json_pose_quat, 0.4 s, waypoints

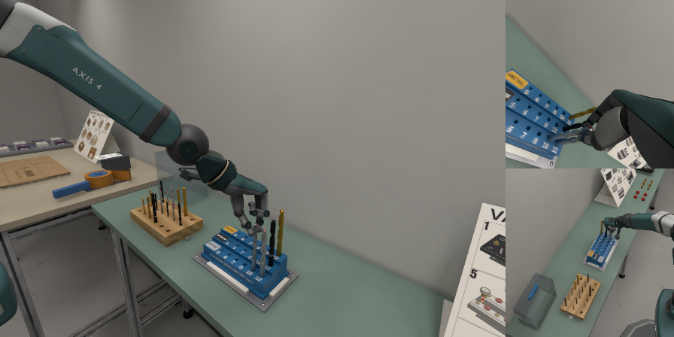R 442 -422 158, -7 -26 -96, 86 -50 7, 0, tips 15 35 124, 16 55 126, 7 45 63. Base. Camera 15 -613 460, 85 40 -33, 43 -90 2
{"arm": {"position": [0.442, -0.422, 0.158], "rotation": [0.098, 0.861, 0.490, -0.097], "gripper": 0.000, "thumb": [0.015, 0.035, 0.124], "index": [0.016, 0.055, 0.126], "middle": [0.007, 0.045, 0.063]}, "base": [0.000, 0.000, 0.000]}

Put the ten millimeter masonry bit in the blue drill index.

{"arm": {"position": [0.440, -0.419, 0.140], "rotation": [0.098, 0.860, 0.492, -0.096], "thumb": [0.016, 0.042, 0.122], "index": [0.017, 0.048, 0.123]}}
